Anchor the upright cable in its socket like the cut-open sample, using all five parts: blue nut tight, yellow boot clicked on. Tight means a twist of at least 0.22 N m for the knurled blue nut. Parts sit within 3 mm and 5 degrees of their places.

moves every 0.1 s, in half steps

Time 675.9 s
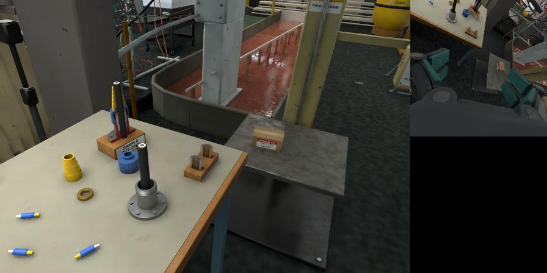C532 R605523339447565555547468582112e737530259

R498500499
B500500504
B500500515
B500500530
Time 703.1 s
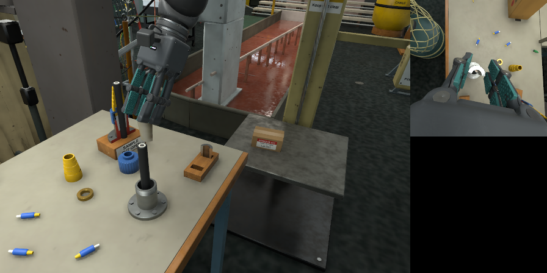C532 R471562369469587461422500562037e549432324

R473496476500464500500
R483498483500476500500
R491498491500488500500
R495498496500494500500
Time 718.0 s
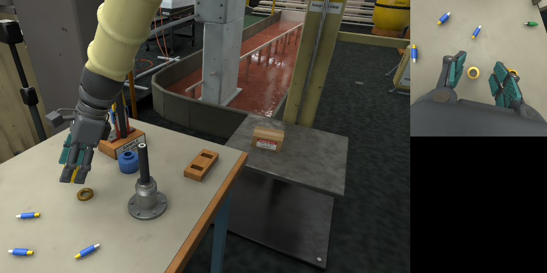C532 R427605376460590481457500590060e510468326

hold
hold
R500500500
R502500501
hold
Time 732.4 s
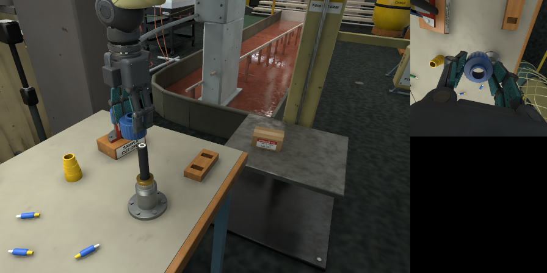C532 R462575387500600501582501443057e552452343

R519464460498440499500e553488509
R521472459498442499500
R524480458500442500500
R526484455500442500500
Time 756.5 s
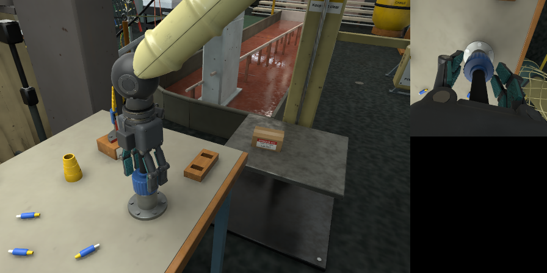C532 R470603370500600500578500438070e560467354

hold
R499498497502500501460
R500500500500500500460
R500500500500502500460
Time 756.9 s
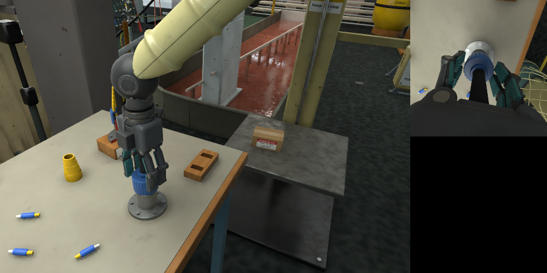C532 R470602370500600500579500438057e560466354

R500500500500502500460
R500500500500500500490
R498500499500528500490e494494495
R498500499500570500490
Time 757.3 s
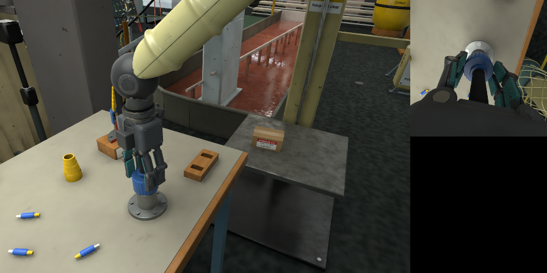C532 R470602370500600500573500431057e559466353

R498500499500596500500
R498500499500602500500e460466468
R497500501500602500500
R499500502500604500500
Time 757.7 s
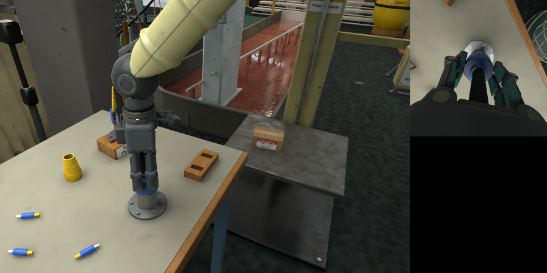C532 R470603370500600499506500400056e551459347

R497500501500604500500e449468458
R497498501501604498500
R497498501500604500500e446474455
R497498501502604501500
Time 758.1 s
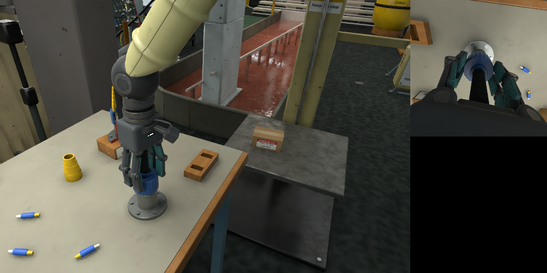C532 R470603370500600499433499426056e540452337

R499498502502604501500
R496498503500604500500e446484455
R496498503500602500500
R498498504502602501500
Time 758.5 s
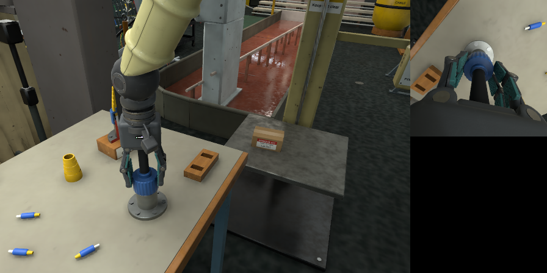C532 R470603370500600499400500496056e528449328

R498496504502604501500e448492451
R498496504502604501500
R498496504502604501500
R496496503503604499500
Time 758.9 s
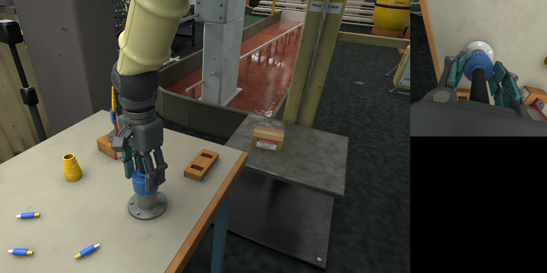C532 R470603370499600499427500569056e517448317

R498496504503602499500e449504449
R498496504500602500500
R498496504500604500500
R498496504500604500500
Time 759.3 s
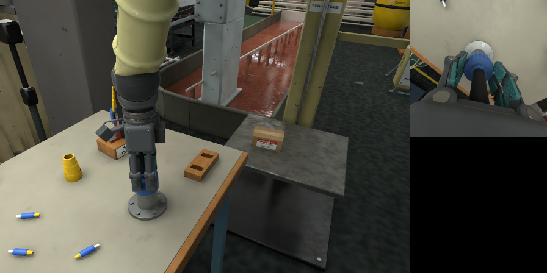C532 R470603370499600499487500599056e507449307

R496496503500604500500
R497496501500604500500
R497496501500602500500
R497496501500604500500e452526451
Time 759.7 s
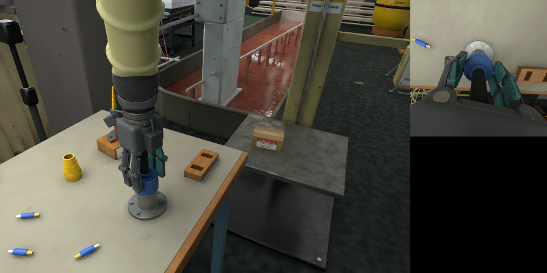C532 R470603370499600500562501578056e495454295

R497494501500576500500
R497494501500532500500
hold
hold
